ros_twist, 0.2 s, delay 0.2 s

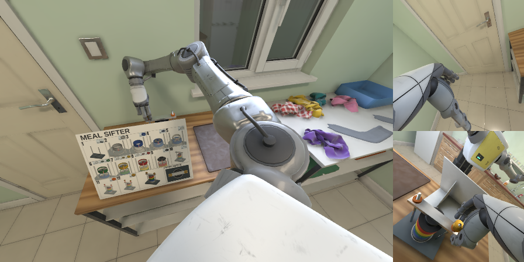R 638 -329 202, 1 2 -100, -83 56 0, 40, tips 14 23 134, 25 79 135, 7 79 135, -11 44 71. L 491 449 371, 0 0 -100, -100 0 0, 104, tips 9 10 133, 25 -112 135, 6 -113 135, -11 -113 131. Base. Head -51 45. Camera 106 -63 627, 44 -55 -71, -78 -62 0

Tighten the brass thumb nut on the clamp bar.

right_twist: {linear: {x: -0.001, y: -0.003, z: -0.001}, angular: {x: 0.02, y: 0.00, z: 1.92}}
right_gripper: {position: 0.040}
right_thumb: {thumb_x: 0.000, thumb_y: 0.000, thumb_z: 0.000}
right_index: {index_x: 0.000, index_y: 0.000, index_z: 0.000}
right_middle: {middle_x: 0.000, middle_y: 0.000, middle_z: 0.000}
right_ring: {ring_x: 0.000, ring_y: 0.000, ring_z: 0.000}
left_twist: {linear: {x: 0.000, y: 0.003, z: -0.001}, angular: {x: 0.00, y: 0.00, z: 0.00}}
left_gripper: {position: 0.104}
left_thumb: {thumb_x: 0.000, thumb_y: 0.000, thumb_z: 0.000}
left_index: {index_x: 0.000, index_y: 0.000, index_z: 0.000}
left_middle: {middle_x: 0.000, middle_y: 0.000, middle_z: 0.000}
left_ring: {ring_x: 0.000, ring_y: 0.000, ring_z: 0.000}
cmd_vel: {linear: {x: 0.000, y: 0.000}, angular: {z: 0.00}}
head: {pan: 0.00, tilt: 0.00}
